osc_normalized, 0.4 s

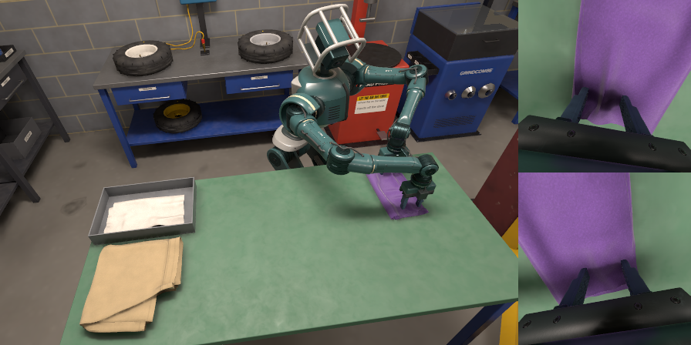R 567 -184 835, 1 0 -100, 66 75 1, 54. L 418 -50 835, 1 0 -100, -67 -74 0, 53. Base. Camera 678 -1176 1823, -49 54 -69, 77 64 -5

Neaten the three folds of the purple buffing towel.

[-0.002, 0.002, -0.006, -0.007, 0.002, -0.005, 0.13, 0.000, 0.000, 0.006, 0.000, -0.007, -0.001, 0.14, 0.000, 0.000, 0.000]
